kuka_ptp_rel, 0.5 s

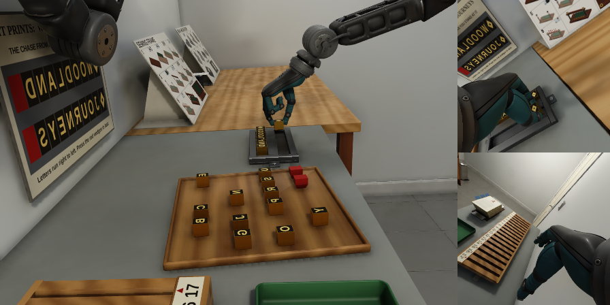R joints 17 20 6 118 21 -97 4, 531 -331 1217, 0 0 -100, 100 0 0, 96, tips 15 -12 123, 21 106 124, 4 106 125, -13 107 122. L joints -32 42 -75 121 -17 -38 -8, -88 12 927, -1 0 -100, -1 100 0, 9, tips 17 -30 124, 15 -62 126, 7 -45 63, -10 -43 56. Torso joints 676. Camera 894 -45 1213, -93 -8 -35, -5 100 -8

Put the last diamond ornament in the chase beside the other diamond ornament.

L: PTP_REL {A1 1.24, A2 -0.13, A3 -0.78, A4 -1.48, A5 1.37, A6 0.81, A7 -1.28}
L: GRIP(0.0)
L: SET_thumb({thumb_x -1.4, thumb_y 0.8, thumb_z -0.1})
